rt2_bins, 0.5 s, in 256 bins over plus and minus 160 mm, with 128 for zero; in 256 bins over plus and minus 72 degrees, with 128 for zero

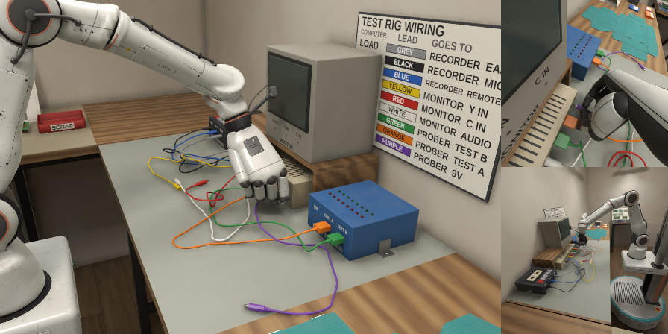R 659 17 31, 30 23 -93, 0 -97 -24, 0, tips 25 54 154, 26 78 157, 9 64 89, -14 61 80, -31 59 72. Base. Camera 213 -801 519, 39 83 -40, 91 -42 0

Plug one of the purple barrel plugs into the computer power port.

0 132 129 129 128 128 128 255 128 128 128 128 128 128 128 128 128 128 128 128 128 128 128 128 128 128
